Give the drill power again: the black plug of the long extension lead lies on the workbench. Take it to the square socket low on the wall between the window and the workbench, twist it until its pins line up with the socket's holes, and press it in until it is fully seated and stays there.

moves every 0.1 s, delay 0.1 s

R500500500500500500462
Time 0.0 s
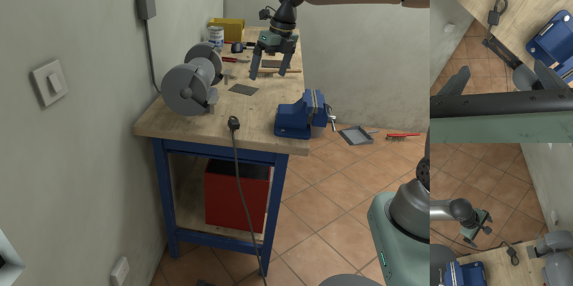C535 R536579454484599504584512553110e627522413

R498503501503501501500
R494507503507504501500
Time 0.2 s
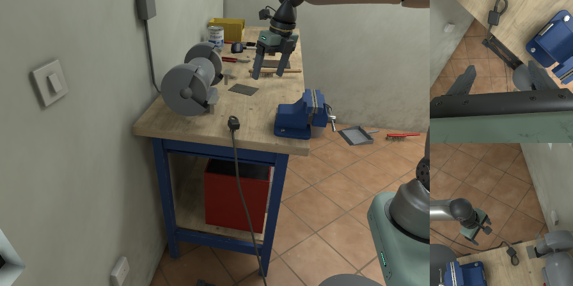C535 R536579454483598505584512553075e627522413

R488515505513507502500
R481523507518508504500
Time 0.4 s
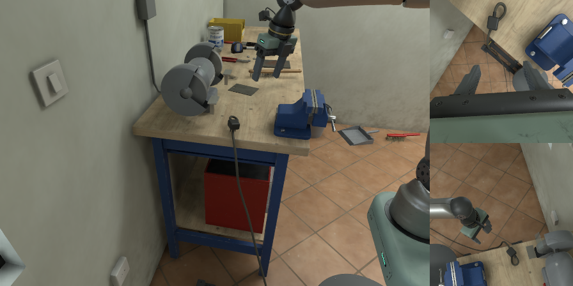C535 R535581455483598509585510551072e627521411

R477529508520509505500
R473533510521510505500
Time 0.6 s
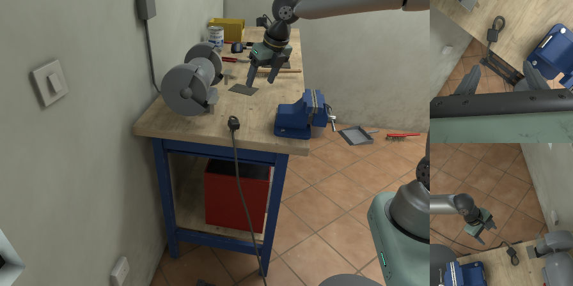C535 R531586457482596523588505547072e625520408

R473535509520510506500
R475533506518509507500
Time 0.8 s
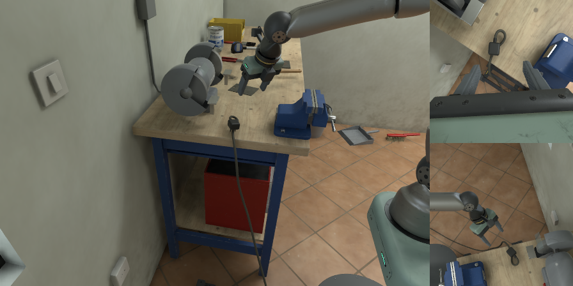C535 R526593459481590539591501541072e620521407

R482529503515508508500
R490524500511508509500
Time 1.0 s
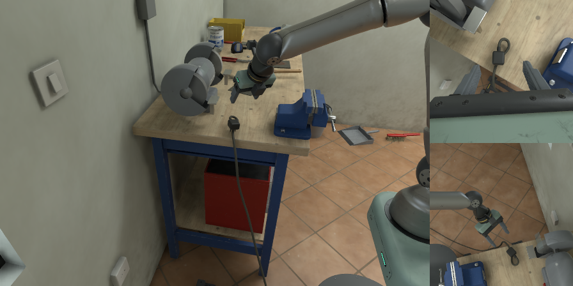C535 R519602461480581555594501533072e614522408

R496522497506507509500
R498522496501505508500
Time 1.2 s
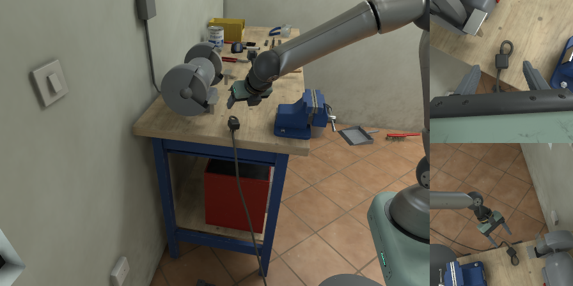C535 R518607461479576561596505527072e610523408

R499517497499503505500
R500508498
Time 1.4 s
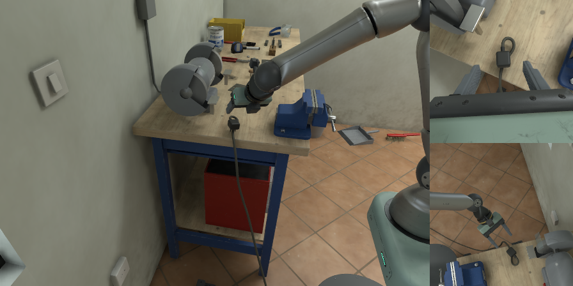C535 R517611460477575562596509525072e609523408

hold
hold
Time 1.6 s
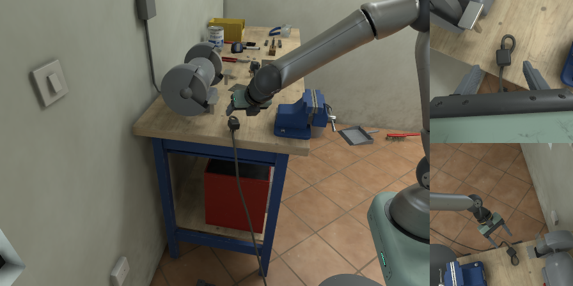C535 R517613459476575562597511524072e608524408

R500502501500500500494
R498510506e497505510
R497520512500499500500e493509517
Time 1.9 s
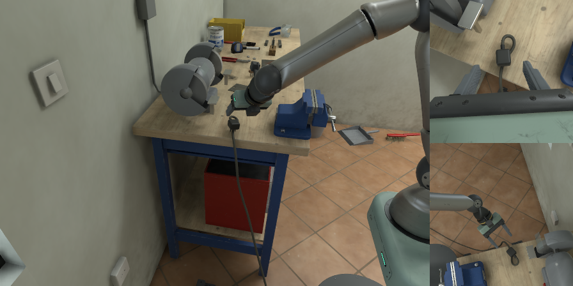C535 R517613460476575562597511524066e608524408

R496526517
R494527517
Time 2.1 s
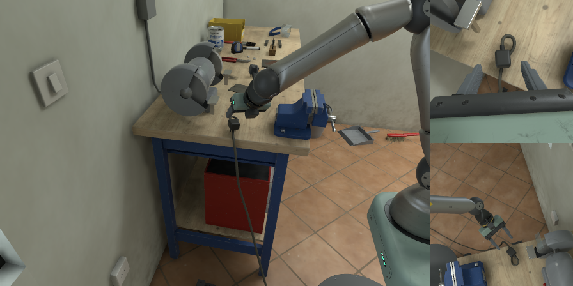C535 R517616461476575562596511524066e606526412

R493524516500500501500
R495520514
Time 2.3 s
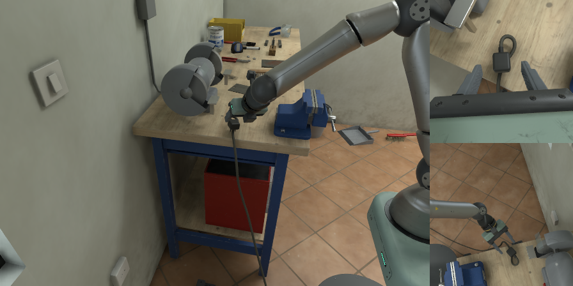C535 R516622465476575562596511524066e603529416

R496514510
R497509507
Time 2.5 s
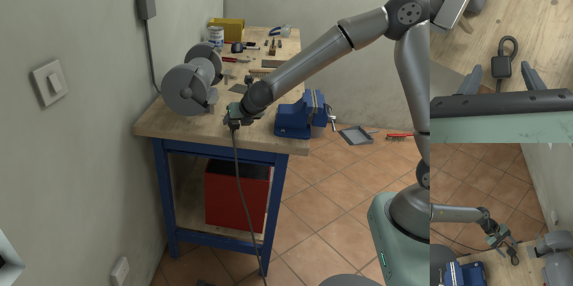C535 R514628469475575562596512524066e601531419

R499505504
hold
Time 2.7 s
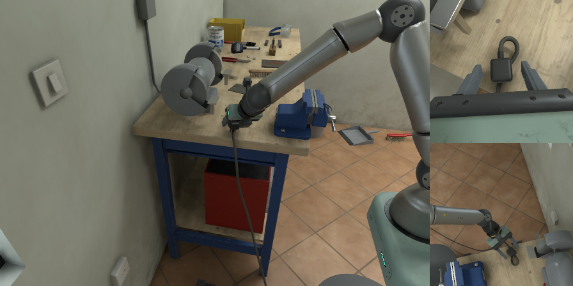C535 R514630471475575562596512524066e600533421

hold
R500499500500500500460
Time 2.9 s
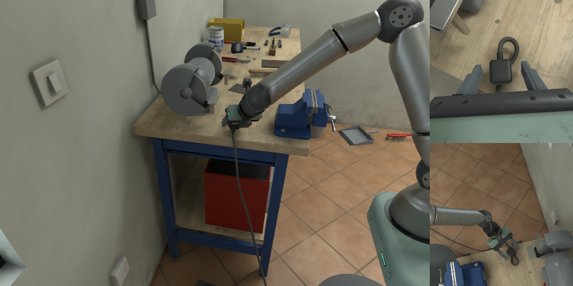C535 R514630471475575562596512524066e600533421

R500499500500500500460
R500500500500500500460
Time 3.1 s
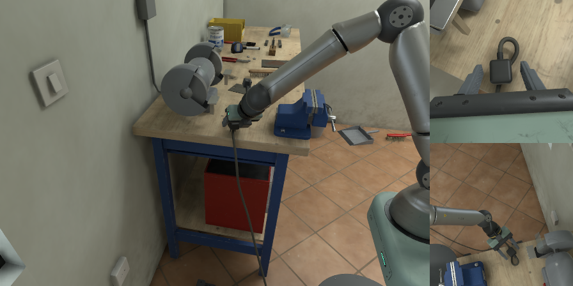C535 R514630471475575562596512524048e600533421

R500500500500500500490
R500500500500500500490
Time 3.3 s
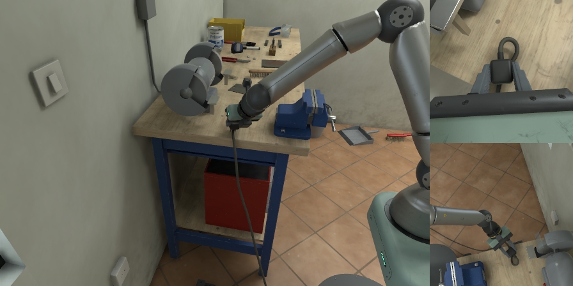C535 R513630471475575562596512524035e600533421

R500500500500500500490
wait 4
R500488500
R500475499499500500500
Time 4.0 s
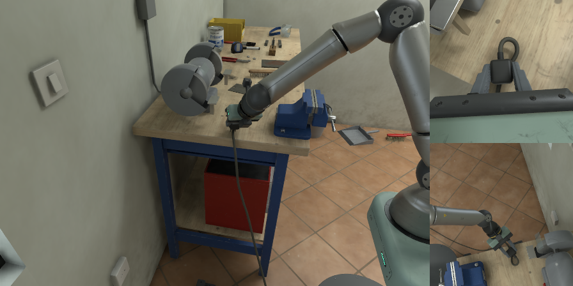C535 R514630471475575562596512524035e600533421

R498463493496500503500e518487490
R493459485492501507500e522486488
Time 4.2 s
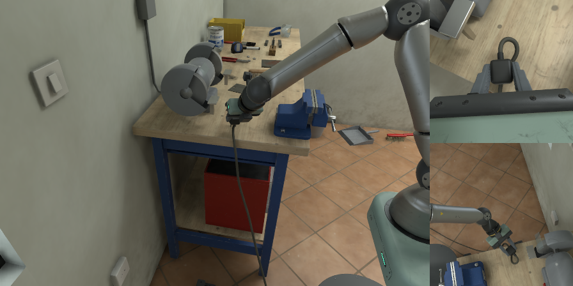C535 R513623471475575561596513524035e602531419

R487468469485502513500e520488488
R481482453479503517500e516492492
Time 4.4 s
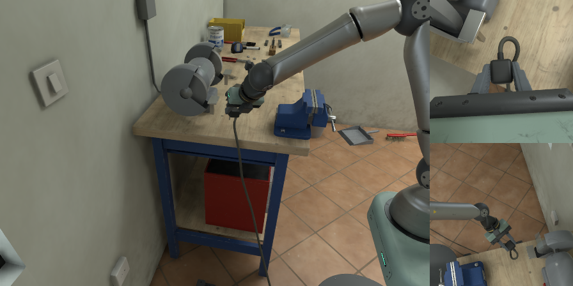C535 R511614466470578555595521522035e606528417

R478496447476504517500
R476506446475505516500
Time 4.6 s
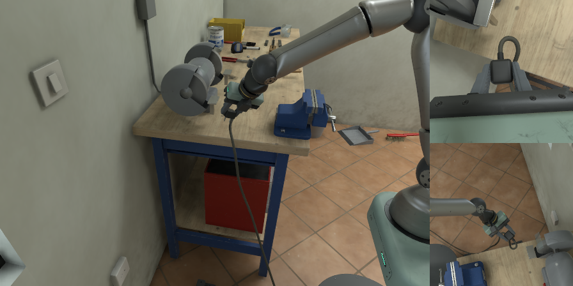C535 R507612455460581543592537514035e610526415

R475514445475507515500
R476521445474508514500
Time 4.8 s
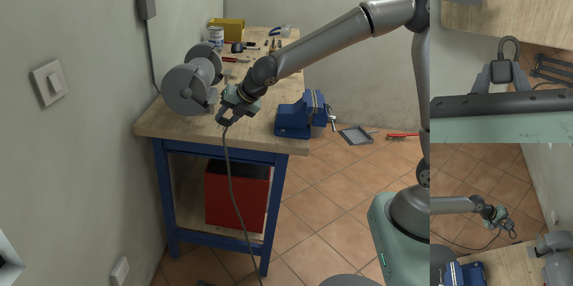C535 R503613447454582533588547506035e610526415

R477530448474508512500
R479539452474509511500
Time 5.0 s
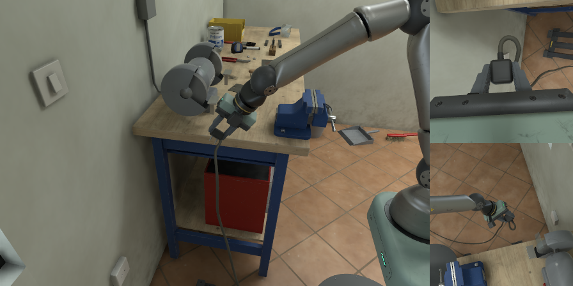C535 R496619432445582518581557487035e608527416

R482546455474511509500
R485549458475512508500
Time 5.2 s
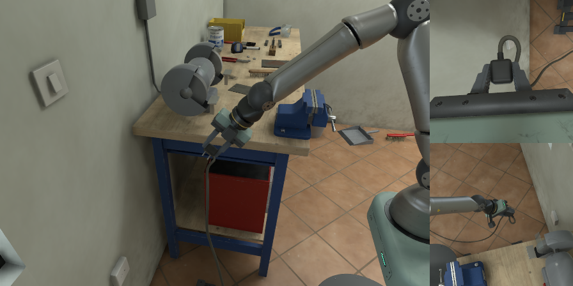C535 R491628422439579506574559470035e603529417

R487551463476513506500
R490552466478513504500
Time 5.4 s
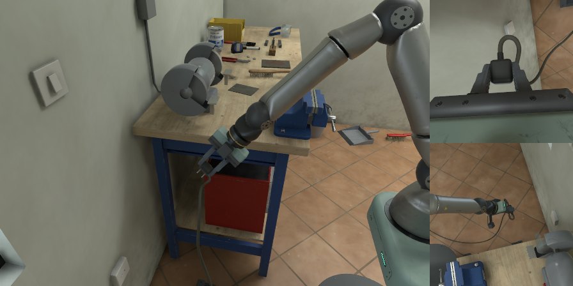C535 R488636416436577500569558456035e594532415

R493554470478515503500
R495555471479517502500
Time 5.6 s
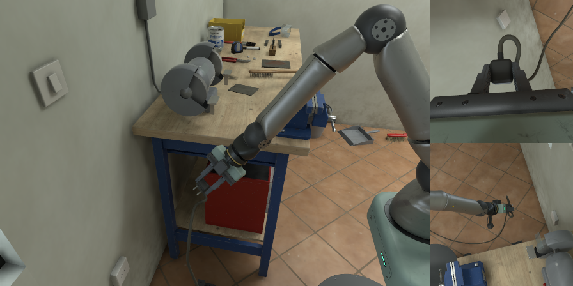C535 R485650406432573492560549437035e584535410

R498557473480519501500
R500558474481521500500
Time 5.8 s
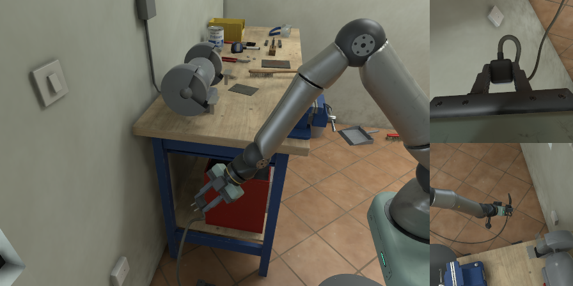C535 R484659402431571490553541426035e574541407

R502558477482523500500
R504558478484524499500
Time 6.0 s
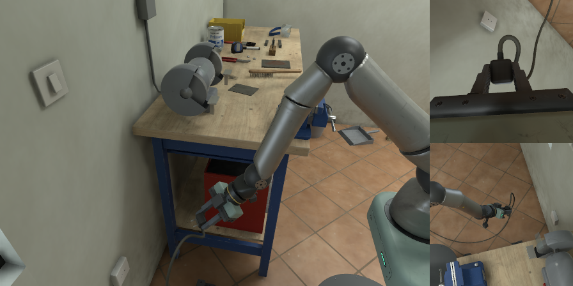C535 R484672396429570491540530413035e564550404

R505559480486525499500
R505559481489525500500e467551481
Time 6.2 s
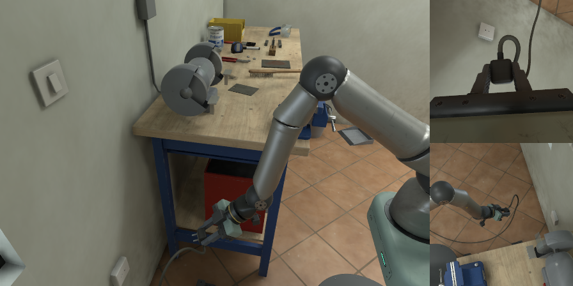C535 R485688390428570498518516403035e556559401

R504557485491524500500
R503552487493522501500
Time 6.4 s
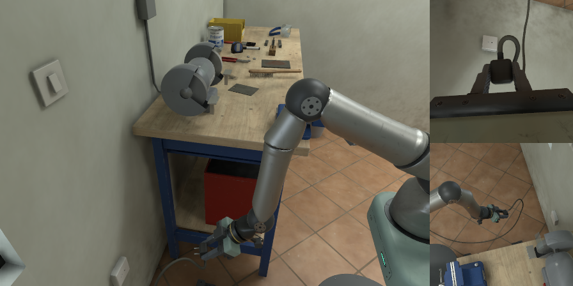C535 R485698387428570504504510401035e548570397

R501544490494517501500
R501533493496513501500
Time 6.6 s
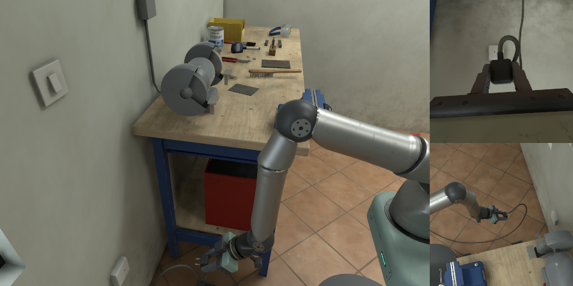C535 R486713384430570514484503401035e543581392

R500518497498507501500
R500506497
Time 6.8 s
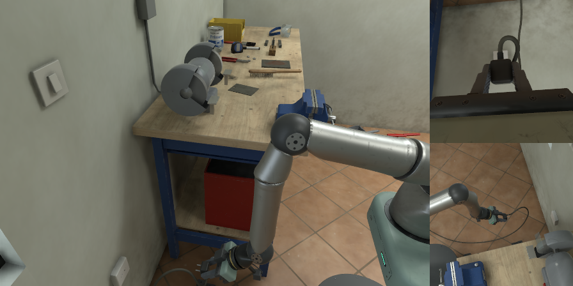C535 R486719383431570518476501403035e541589390

hold
hold
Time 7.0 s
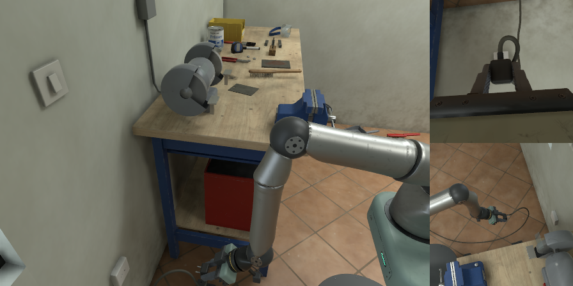C535 R486720383431570518475501403035e540591389

hold
hold
